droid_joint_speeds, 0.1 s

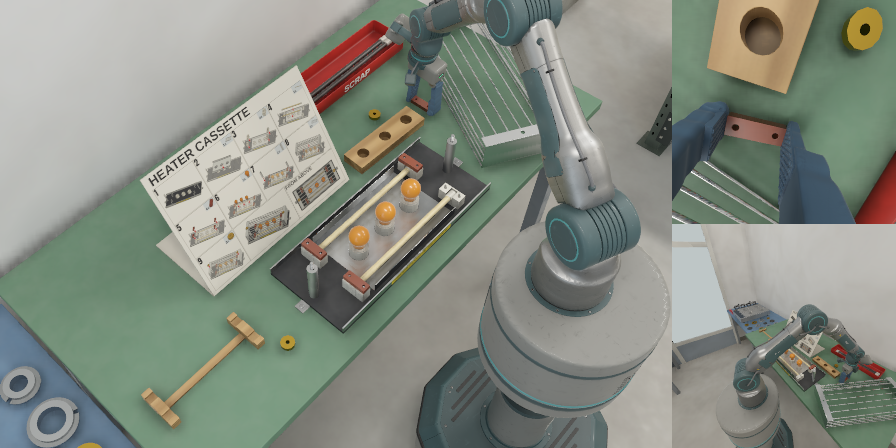R joints 22 45 91 4 38 64, 623 -228 15, 11 0 -99, 99 2 11, 55. Torso joints 173. Base. Camera -171 858 1347, 41 -41 -82, -72 -69 -2

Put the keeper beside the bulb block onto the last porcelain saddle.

[0.00, -0.13, -0.02, -0.01, 0.16, 0.01, 0.47, 0.000, 0.000, 0.000, 0.00]
